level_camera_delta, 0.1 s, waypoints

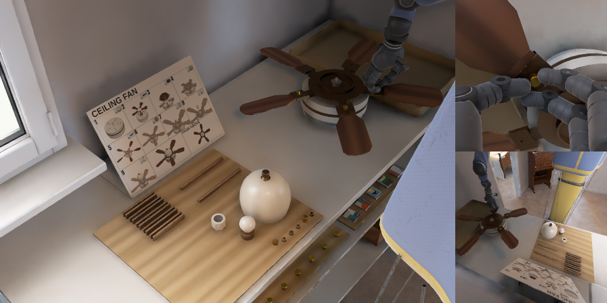R 495 1071 1532, -5 99 15, -89 2 -45, 0, tips 0 -12 158, 15 17 163, -15 -2 155. Base. Camera 1996, -2 66 75, 100 3 0

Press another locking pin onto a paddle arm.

R500506502495499506500t500523483i500470483m500490493 B500499500
